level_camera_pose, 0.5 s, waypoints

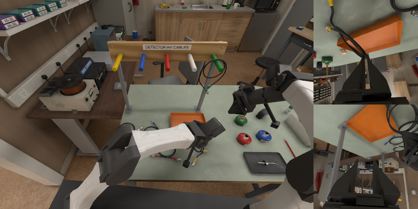R 343 445 394, -49 72 49, -71 -1 -70, 33. L 184 593 339, 22 70 68, -93 -7 37, 5. Head 5 46. Camera 1508, 0 72 70, 100 0 0
R586611348451572549429499430033 L546648335522570568407493537005 E500500

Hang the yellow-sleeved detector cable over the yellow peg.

L515613339536556575421476556000
